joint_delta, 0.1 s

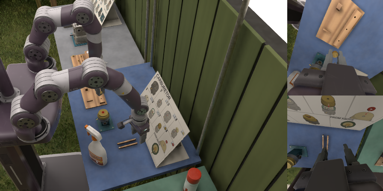R joints -5 42 24 83 0 31 -23, 491 -149 127, -1 0 -100, 48 -88 0, 54. L joints -3 26 38 117 2 -2 124, 323 175 100, 1 0 -100, 84 54 1, 19. Torso joints 749. Base. Camera 376 -925 1292, 11 66 -75, 99 -13 3

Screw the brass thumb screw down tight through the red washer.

R500500500500500500499500 L406479440537451546688496
